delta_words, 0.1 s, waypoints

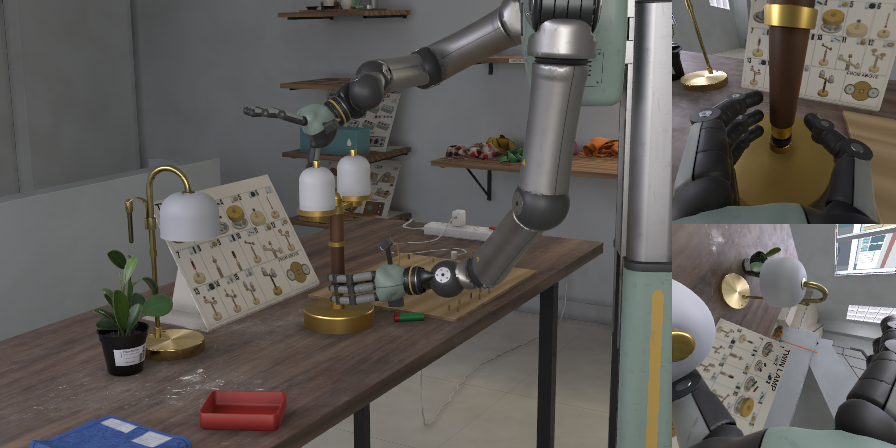R -132 279 1974, -81 51 -29, -48 -86 -18, 126, tips 0 -103 125, 23 101 130, 0 101 130, -23 101 130. L 1 565 2035, -93 12 35, 35 0 94, 47, tips 0 33 145, 23 -32 147, 0 -32 147, -23 -32 146. Base. Camera 653, 0 21 98, 100 2 0

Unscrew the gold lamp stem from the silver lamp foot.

R right 22 near 25 ccw 4t500501501i500501500m500501500r500501500 L right 1 up 1 close 1t500500500i500500500m500500500r500500500 B500500500
